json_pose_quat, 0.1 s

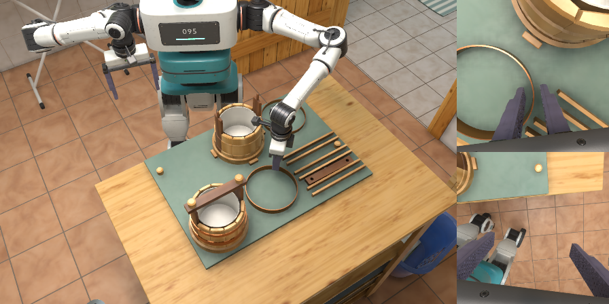R 326 -180 272, 0 0 -100, 27 -96 0, 128. L 492 288 55, 0 0 -100, -96 27 0, 26. Base. Camera 1320 127 1282, -58 -1 -81, 2 100 -2
{"right": {"position": [0.326, -0.180, 0.272], "rotation": [0.001, 0.991, 0.135, 0.002], "gripper": 0.128}, "left": {"position": [0.492, 0.288, 0.055], "rotation": [0.001, 0.605, -0.796, 0.000], "gripper": 0.026}, "base": [0.000, 0.000, 0.000]}

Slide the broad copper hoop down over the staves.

{"left": {"position": [0.492, 0.287, 0.036]}}
